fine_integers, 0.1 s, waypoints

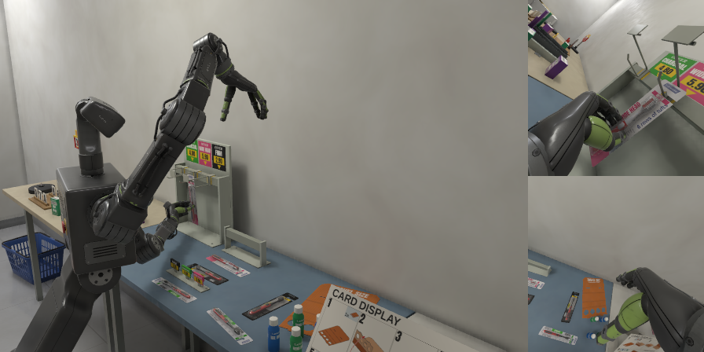R 440 -118 651, 0 0 -100, 100 0 0, 96, tips 15 -12 123, 21 106 124, 4 106 125, -13 107 122, -28 104 102. L 507 629 150, 96 27 7, 28 -95 -12, 17, tips 16 -30 125, 21 -63 126, 4 -61 125, -12 -58 122, -27 -58 109. Base. Camera -167 -1473 863, 43 86 -26, 89 -45 -1
44009,-11806,65107,-22212,-22181,43,9600,1493,-1202,12307,2112,10563,12425,394,10632,12533,-1255,10667,12163,-2815,10435,10224,50717,62941,14988,-19640,-1474,-20639,1688,1553,-2993,12486,2125,-6257,12579,449,-6103,12545,-1231,-5826,12220,-2738,-5766,10924,0,0,0

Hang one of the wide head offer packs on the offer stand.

44002,-11766,65132,-22213,-22181,24,9600,1492,-1200,12307,2113,10562,12425,393,10631,12533,-1256,10666,12164,-2816,10434,10224,50696,62937,14701,-19642,-1465,-20645,118,1447,-3445,12381,2114,-5980,12450,369,-5891,12532,-1294,-5653,12135,-2742,-5835,10925,-10,54,-1
